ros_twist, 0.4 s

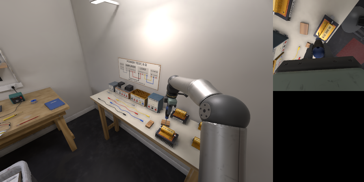R 613 22 222, 1 2 -100, -100 -7 -1, 31. Base. Camera 22 163 684, 87 13 -47, 14 -99 0

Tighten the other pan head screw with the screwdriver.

twist: {linear: {x: -0.004, y: 0.001, z: 0.000}, angular: {x: 0.01, y: 0.00, z: -2.25}}
gripper: {position: 0.022}
cmd_vel: {linear: {x: 0.000, y: 0.000}, angular: {z: 0.000}}
